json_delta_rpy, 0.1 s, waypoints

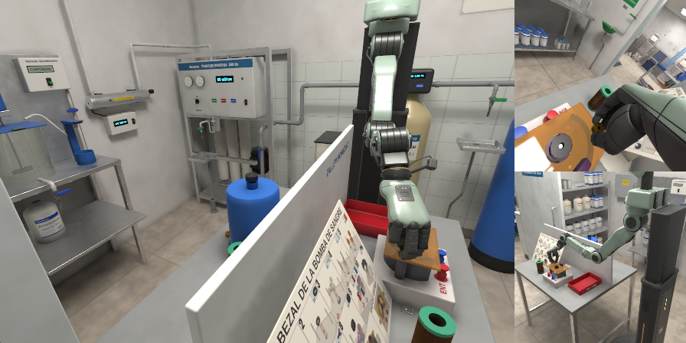R 784 147 152, -1 2 -100, 94 34 -1, 14, tips 18 38 148, 31 71 150, 8 71 149, -13 51 68. Base. Camera 1381 85 576, -80 -46 -38, -47 88 -5

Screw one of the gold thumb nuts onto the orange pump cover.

{"arm": {"position": {"x": 2.7, "y": 1.1, "z": -1.2}, "rotation": {"roll": -0.3, "pitch": -0.2, "yaw": -0.5}, "grip": 0.00, "thumb": {"thumb_x": 3.5, "thumb_y": 15.2, "thumb_z": -4.1}, "index": {"index_x": -2.0, "index_y": -7.9, "index_z": -3.0}, "middle": {"middle_x": 0.0, "middle_y": -5.9, "middle_z": -2.0}, "ring": {"ring_x": -0.8, "ring_y": -0.4, "ring_z": 0.5}}, "base": {"forward": 0.2, "left": 0.0, "turn_left": 0.0}}
